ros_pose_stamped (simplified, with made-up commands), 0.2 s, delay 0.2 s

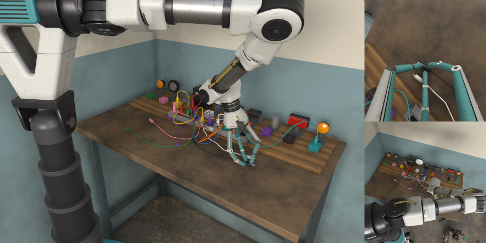R 206 -590 17, -10 -31 -95, 29 90 -32, 17, tips 0 -15 199, 13 7 199, -13 7 199. Base. Camera -655 -488 608, 88 13 -46, 14 -99 -1
pose: {position: {x: 0.2058, y: -0.5900, z: 0.0168}, orientation: {x: -0.152, y: -0.975, z: 0.162, w: 0.027}}
gripper: {position: 0.0173}
thumb: {thumb_x: 0.0000, thumb_y: -0.0153, thumb_z: 0.1987}
index: {index_x: 0.0129, index_y: 0.0071, index_z: 0.1991}
middle: {middle_x: -0.0131, middle_y: 0.0074, middle_z: 0.1991}
base: {forward: 0.0000, left: 0.0000, turn_left: 0.000}

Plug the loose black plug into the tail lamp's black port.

pose: {position: {x: 0.2027, y: -0.5973, z: 0.0124}, orientation: {x: -0.152, y: -0.975, z: 0.161, w: 0.027}}
gripper: {position: 0.0179}
thumb: {thumb_x: 0.0000, thumb_y: -0.0157, thumb_z: 0.1991}
index: {index_x: 0.0133, index_y: 0.0072, index_z: 0.1992}
middle: {middle_x: -0.0135, middle_y: 0.0075, middle_z: 0.1992}
base: {forward: 0.0001, left: -0.0001, turn_left: 0.000}
